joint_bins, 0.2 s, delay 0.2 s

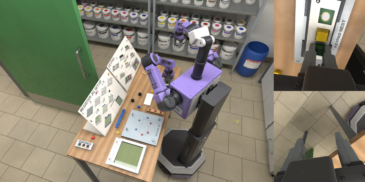R joints 129 1 -34 79 49 -69 75, 551 -445 132, 0 0 -100, -99 10 0, 62. L joints 123 -12 54 101 -41 -55 42, 345 -93 40, 0 0 -100, -87 -50 0, 17. Torso joints 790. Base. Camera -355 818 1321, 49 -39 -78, -67 -75 -4

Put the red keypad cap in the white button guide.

128 128 128 128 128 128 128 168 128 128 128 128 128 128 128 86 128 128 128 128
